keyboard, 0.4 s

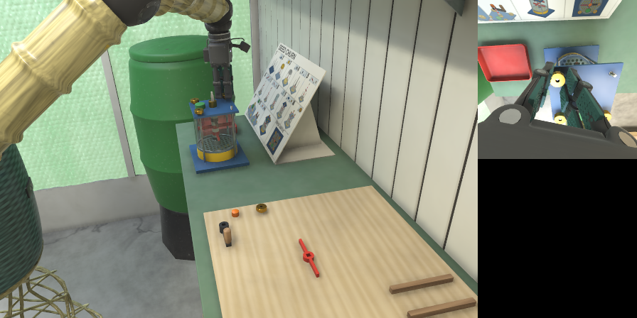R -67 360 1114, 1 100 0, -12 0 -99, 22. Base. Camera 555, -3 47 88, 100 6 0

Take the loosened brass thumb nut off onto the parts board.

> d1 q47 x10
